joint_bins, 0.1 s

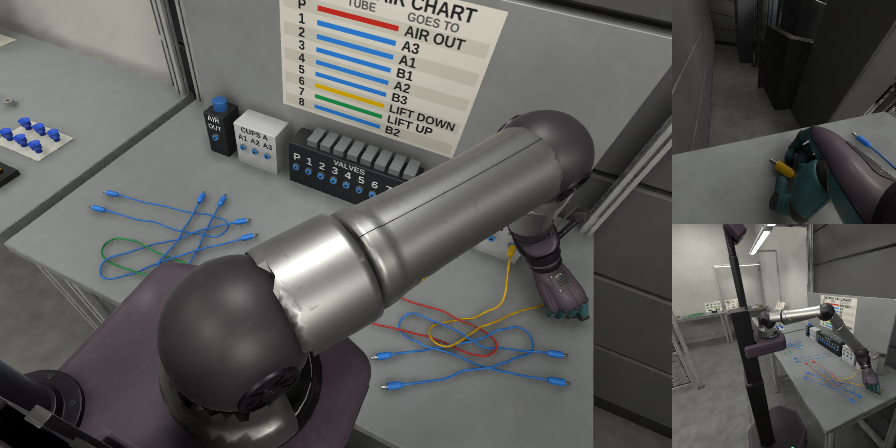R joints 32 84 7 56 108 -50 -20, 562 -420 876, 30 -25 -92, -64 -77 0, 13, tips 17 27 106, 17 67 107, 6 44 74, -10 40 66, -21 39 59. Torso joints 882. Base. Camera -36 -107 1584, 61 22 -76, 42 -91 7

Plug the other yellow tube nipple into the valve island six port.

128 128 128 128 128 128 128 19 128 128 128 128 128 128 128 128 128 128 128 128 128 128 128 128 128 128 128
